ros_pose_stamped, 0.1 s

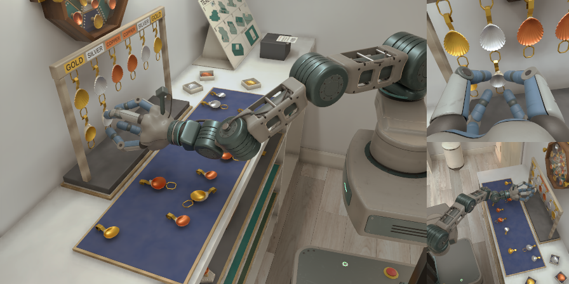R 740 57 144, 99 -13 -1, -9 -59 -80, 42, tips 0 -31 157, 30 0 158, 0 30 158, -30 0 158. Base. Camera 287 772 631, 22 -79 -57, -97 -26 -2
pose: {position: {x: 0.7400, y: 0.0566, z: 0.1438}, orientation: {x: -0.615, y: 0.359, z: -0.647, w: 0.273}}
gripper: {position: 0.0421}
thumb: {thumb_x: 0.0000, thumb_y: -0.0308, thumb_z: 0.1575}
index: {index_x: 0.0300, index_y: 0.0000, index_z: 0.1579}
middle: {middle_x: 0.0000, middle_y: 0.0303, middle_z: 0.1576}
ring: {ring_x: -0.0302, ring_y: 0.0000, ring_z: 0.1578}
base: {forward: 0.0000, left: 0.0000, turn_left: 0.000}

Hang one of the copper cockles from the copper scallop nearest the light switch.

pose: {position: {x: 0.7151, y: 0.0645, z: 0.1408}, orientation: {x: -0.666, y: 0.378, z: -0.599, w: 0.236}}
gripper: {position: 0.0479}
thumb: {thumb_x: 0.0000, thumb_y: -0.0335, thumb_z: 0.1574}
index: {index_x: 0.0334, index_y: 0.0000, index_z: 0.1577}
middle: {middle_x: 0.0000, middle_y: 0.0339, middle_z: 0.1576}
ring: {ring_x: -0.0337, ring_y: 0.0000, ring_z: 0.1577}
